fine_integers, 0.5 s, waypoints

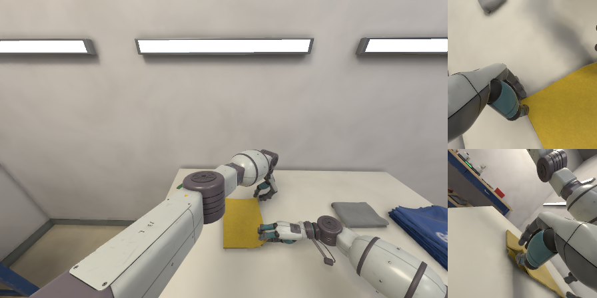R 552 -187 849, 24 58 -78, 0 80 60, 22, tips 21 37 153, 30 80 154, 6 80 154. L 786 -205 854, 0 53 -85, -2 85 53, 23, tips 21 -36 153, 29 -79 155, 6 -80 154. Base. Head 0 30. Camera 172 -1 1524, 87 0 -50, 0 -100 0
55159,-18700,84929,1063,27580,9223,2212,2095,3707,15288,2973,7956,15442,569,7962,15437,78579,-20486,85437,-289,30131,8560,2269,2142,-3624,15311,2944,-7913,15502,584,-7951,15421,0,0,0,7,5221

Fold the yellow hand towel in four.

55159,-21315,90115,1286,28844,6396,2276,2104,3648,15296,2972,7921,15385,571,7990,15447,77068,-21313,90649,-1068,31108,4565,2284,2138,-3633,15311,2949,-7967,15479,582,-8034,15419,3,11,2,7,5241
